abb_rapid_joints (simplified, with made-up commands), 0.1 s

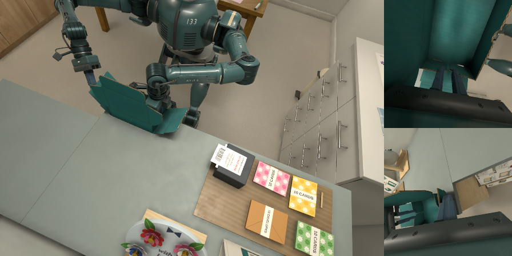R joints 100 62 -91 112 90 -53 63, 523 -183 91, 53 46 -72, -1 -84 -55, 0. L joints 107 24 -98 84 105 -90 -31, 500 85 65, 2 -1 -100, -100 1 -2, 19. Torso joints 261. Base. Camera 873 302 741, -47 -9 -88, -37 93 10
T_ROB_R: MoveAbsJ [100.3,62.3,-90.5,112.2,89.5,-52.6,63.2], v10, fine, tool0;
T_ROB_R: g_MoveTo 0.0;
T_ROB_L: MoveAbsJ [107.4,23.6,-97.9,84.0,105.3,-90.2,-31.2], v10, fine, tool0;
T_ROB_L: g_MoveTo 18.7;
Set_torso [261.3];
Set_base [0.0,0.0,0.0];

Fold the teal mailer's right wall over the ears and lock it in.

T_ROB_R: MoveAbsJ [100.1,61.9,-90.5,111.5,89.8,-52.6,62.8], v30, fine, tool0;
T_ROB_R: g_MoveTo 1.4;
T_ROB_L: MoveAbsJ [106.4,23.5,-98.5,83.7,105.1,-89.6,-31.7], v60, fine, tool0;
T_ROB_L: g_MoveTo 20.3;
Set_base [0.0,0.1,0.0];
